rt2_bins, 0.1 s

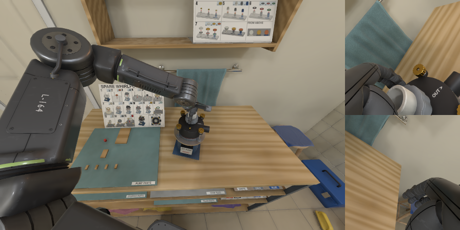R 419 -385 382, 0 0 -100, 100 0 0, 81, tips 13 -10 103, 18 89 104, 3 90 105, -11 90 102, -24 88 86. L 537 60 250, -1 -1 -100, -100 9 1, 63, tips 13 -2 104, 20 -77 105, 5 -77 105, -8 -34 55, -18 -32 50. Base. Head 18 42. Camera 133 24 616, 71 23 -67, 31 -95 0

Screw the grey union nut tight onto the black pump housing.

0 128 128 128 128 128 128 0 128 128 128 128 128 128 128 128 128 128 128 128 128 128 128 128 128 128 128 128 128 57 128 128 128 128 128 128 128 128 128 128 128 128 128 128 128 128 128 128 128 128
